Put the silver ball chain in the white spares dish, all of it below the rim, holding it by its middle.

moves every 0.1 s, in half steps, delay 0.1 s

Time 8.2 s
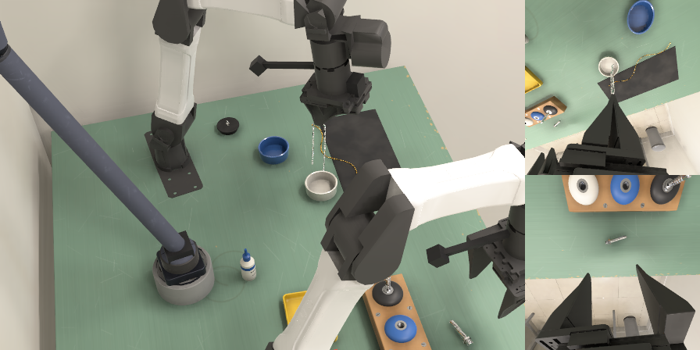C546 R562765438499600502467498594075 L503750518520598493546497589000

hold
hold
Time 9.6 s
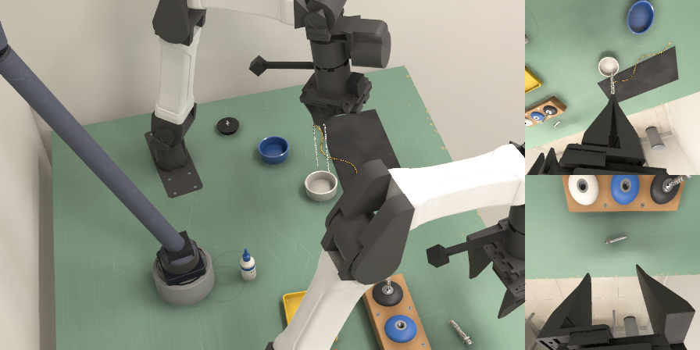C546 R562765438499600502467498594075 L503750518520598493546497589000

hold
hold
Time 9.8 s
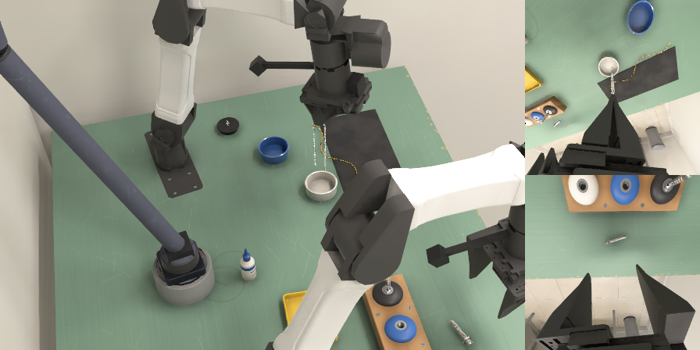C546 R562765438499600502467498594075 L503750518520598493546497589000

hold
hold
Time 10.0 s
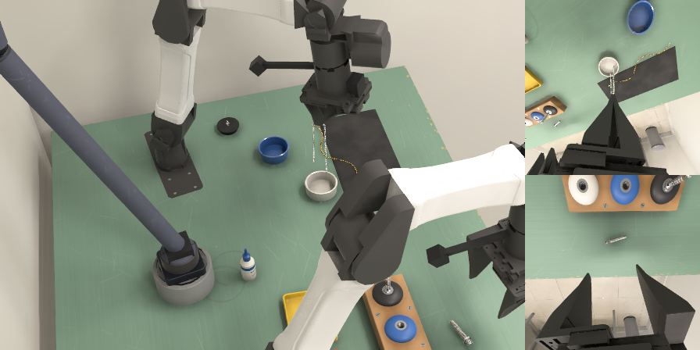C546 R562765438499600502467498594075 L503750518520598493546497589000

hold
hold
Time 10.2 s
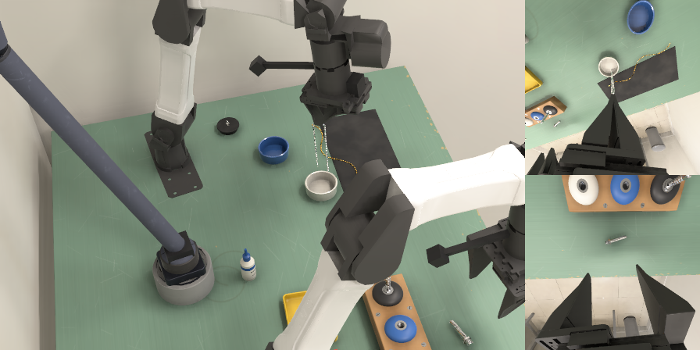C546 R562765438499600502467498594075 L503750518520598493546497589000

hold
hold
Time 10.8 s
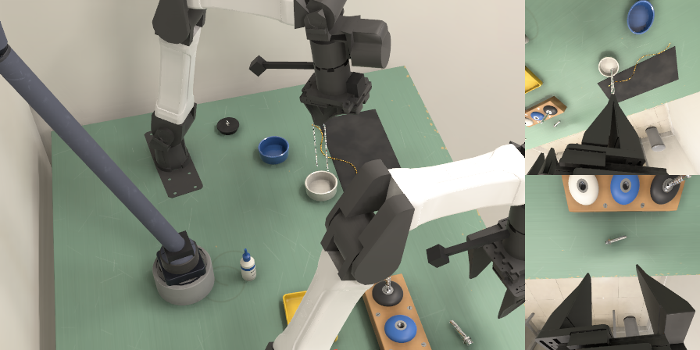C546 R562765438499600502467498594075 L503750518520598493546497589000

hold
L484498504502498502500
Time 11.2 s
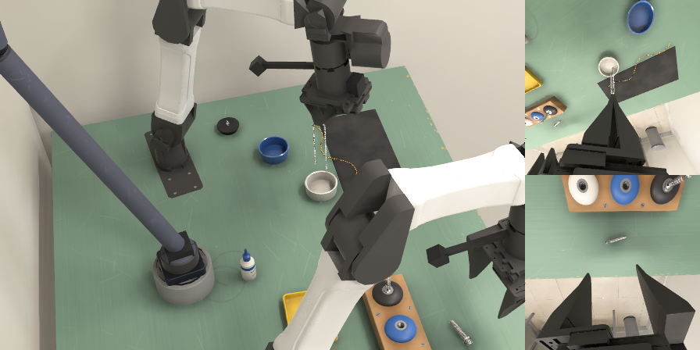C546 R562765438499600502467498594075 L503750518520598493546497589000

L498518484495500505500
L501528482493500507500
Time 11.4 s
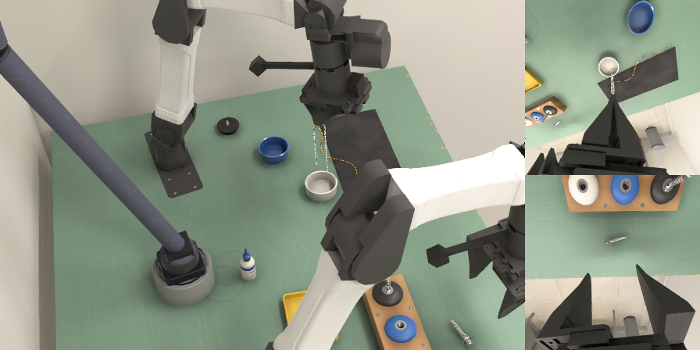C546 R562765438499600502467498594075 L503750518520598493546497589000

L503540477
L503556477493500509500
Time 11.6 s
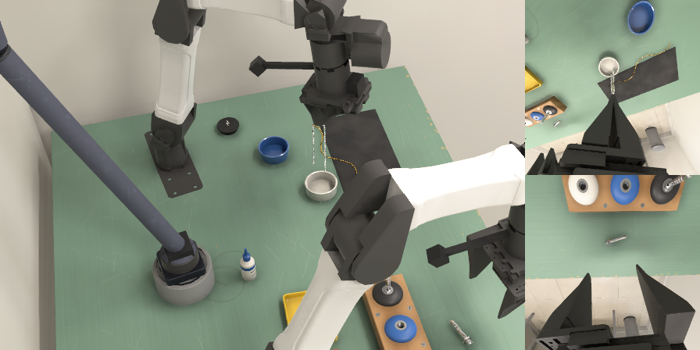C546 R562765438499600502467498594075 L503750518519598493546498589000

L503568479495500511500
L503578479495500511500
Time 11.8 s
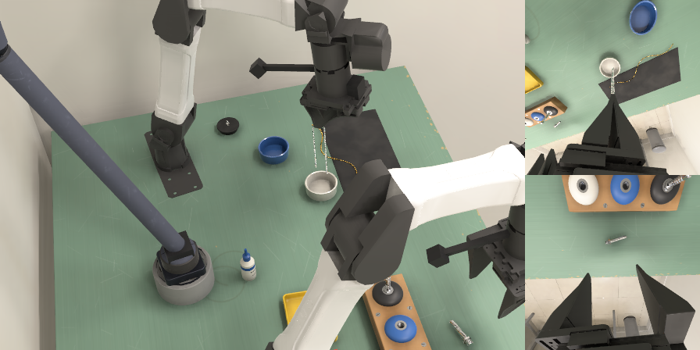C546 R562765438499600502467498594075 L503752518518598492546499589000

L503584481497500510500
L504588483497498508500
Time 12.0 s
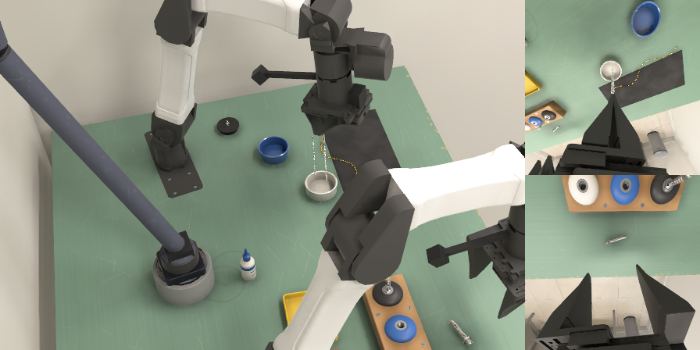C546 R562765438499600502467498594075 L503757517516598492546500589000

L504590485497498508500
L506590485497498506500
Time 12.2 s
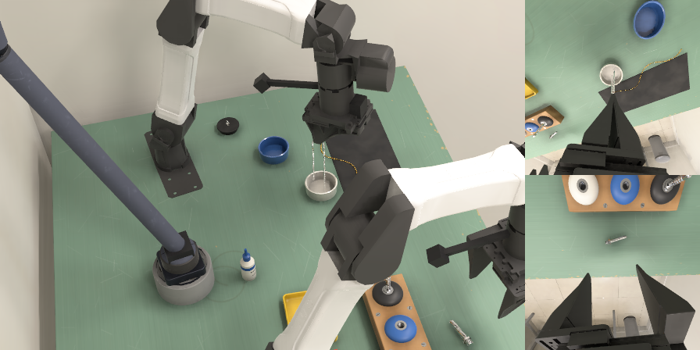C546 R562765438499600502467498594075 L502762517513599493546501589000

L508588485497500506500
L508586485
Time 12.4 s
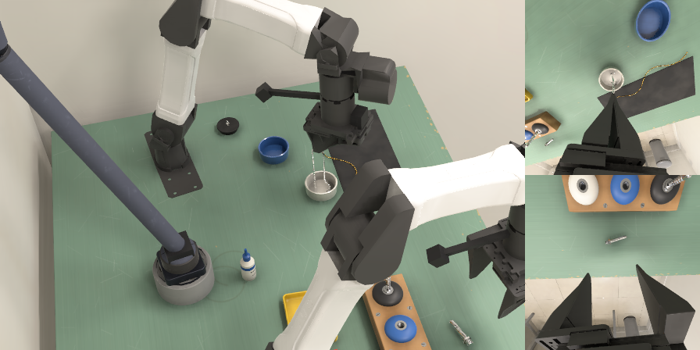C546 R562765438499600502467498594075 L502768517511599493546501589000

L506582487499500504500
L503578490
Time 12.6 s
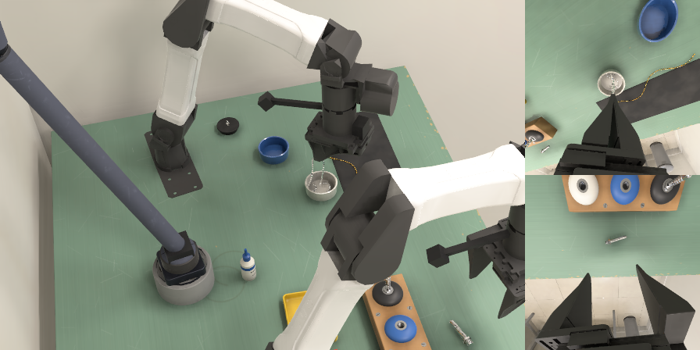C546 R562765438499600502467498594075 L502773517509599494546501589000

L503572490
L501564492
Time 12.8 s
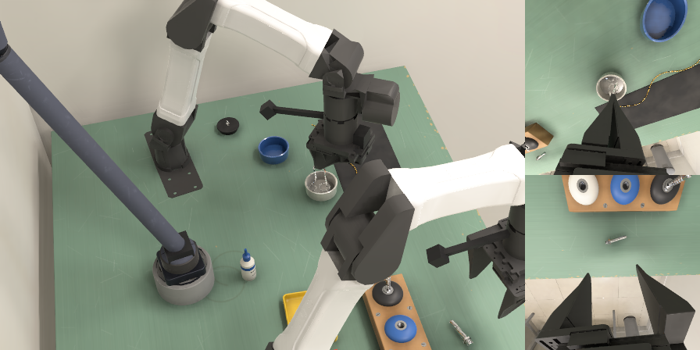C546 R562765438499600502467498594075 L502778517508599494546502589000

L503556492
L503546492
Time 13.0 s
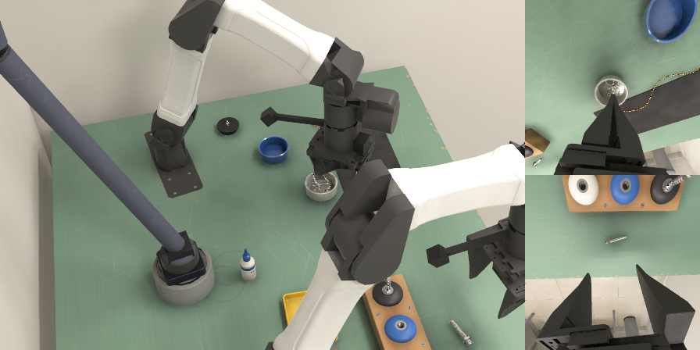C546 R562765438499600502467498594075 L502782517508600494546502589000

L503536492
hold
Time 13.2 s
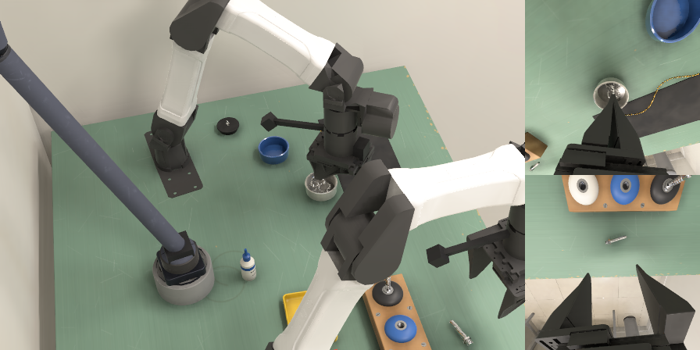C546 R562765438499600502467498594075 L502784517508599494546502589000

hold
hold
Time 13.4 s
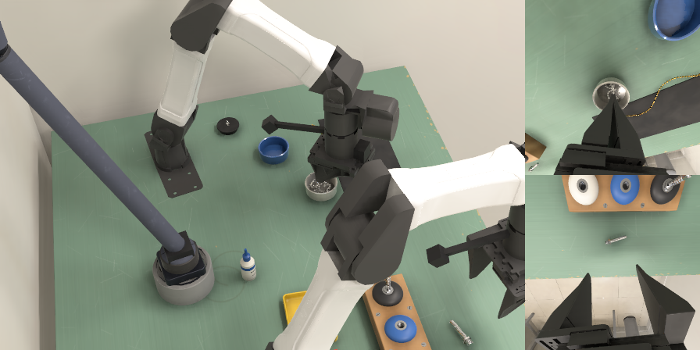C546 R562765438499600502467498594075 L502785517509599494546501589000

hold
L493520495499500504513
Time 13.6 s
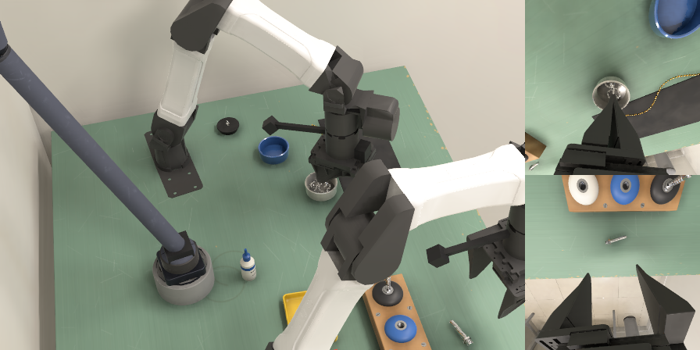C546 R562765438499600502467498594075 L503785516510599493546501589000

hold
hold
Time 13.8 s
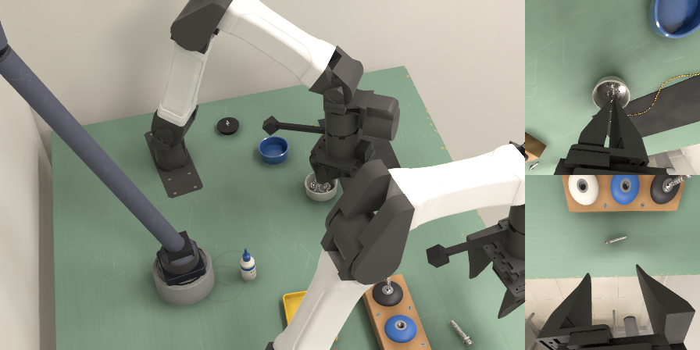C546 R562765438499600502467498594075 L503785516510599493546501589013

hold
L493514495
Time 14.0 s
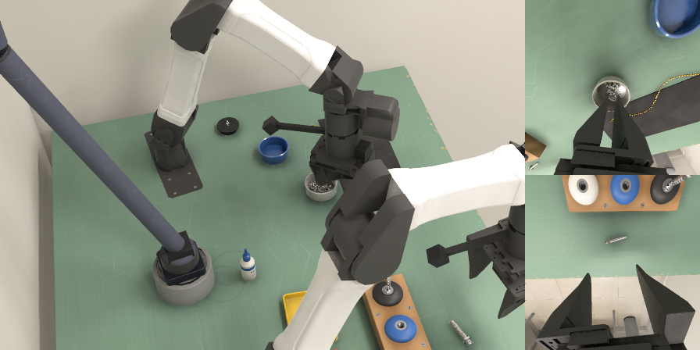C546 R562765438499600502467498594075 L503785516510599493546501589013

L497486492496500501500
L503454490495500497500
L503430490
L503410490493500495511
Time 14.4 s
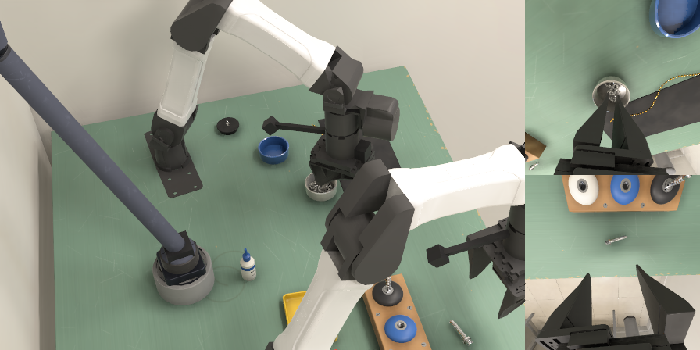C546 R562765438499600502467498594075 L503785517510599493546501589013

L503394490
L493388493494500497535
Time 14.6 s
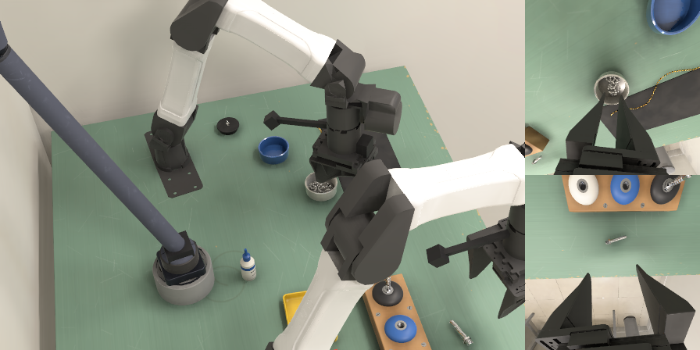C546 R562765438499600502467498594075 L504780516511599493546501589024

L485384496
L480384499496500503530
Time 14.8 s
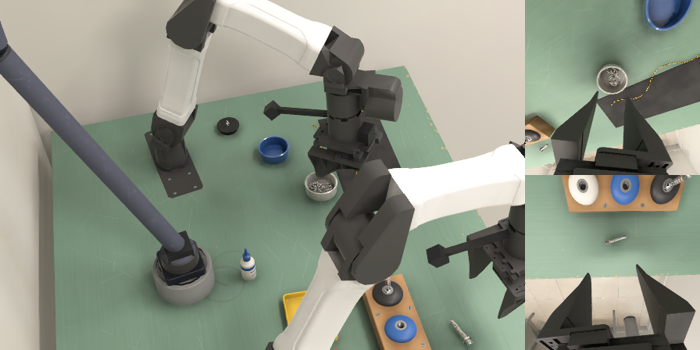C546 R562765438499600502467498594075 L505773516513599492546501589056

L476400501499500504500
L474420502499500506500
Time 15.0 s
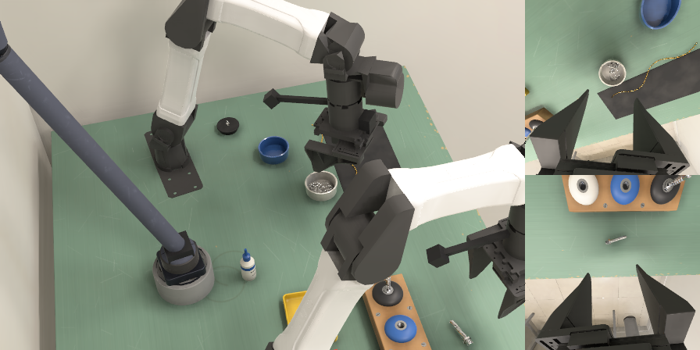C546 R562765438499600502467498594075 L506766515514599492546501589075

L474444502
hold
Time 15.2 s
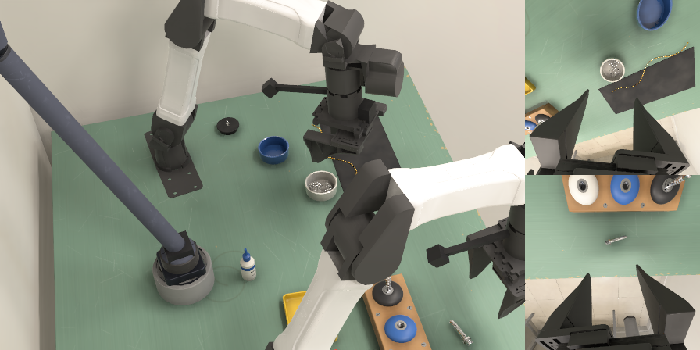C546 R562765438499600502467498594075 L505761516513599492546501589075

hold
hold
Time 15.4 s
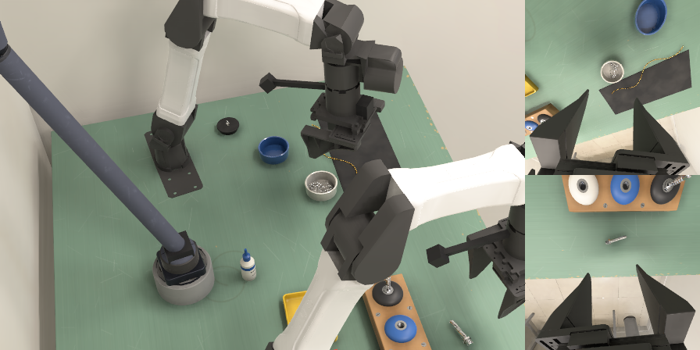C546 R562765438499600502467498594075 L504760516511599493546501589075

hold
hold
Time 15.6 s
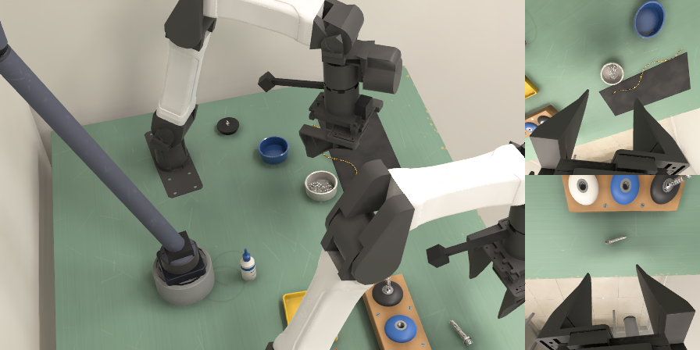C546 R562765438499600502467498594075 L503760516510599493546501589075

L495482493496500499500
hold
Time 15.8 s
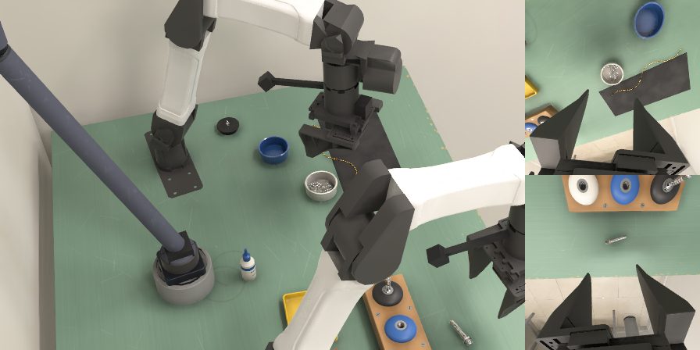C546 R562765438499600502467498594075 L503760517510599493546501589075

hold
hold
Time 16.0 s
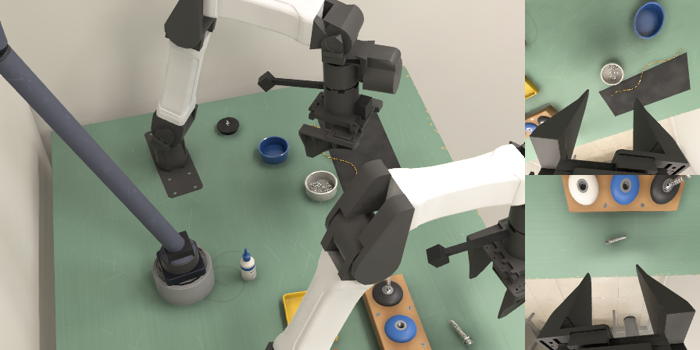C546 R562765438499600502467498594075 L503760517510599493546501589075

hold
hold
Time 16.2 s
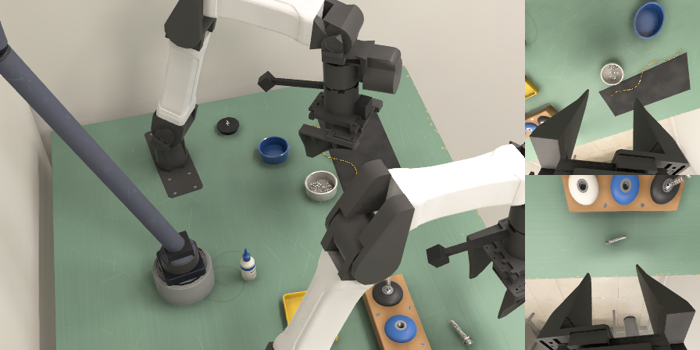C546 R562765438499600502467498594075 L503760517510599493546501589075

done
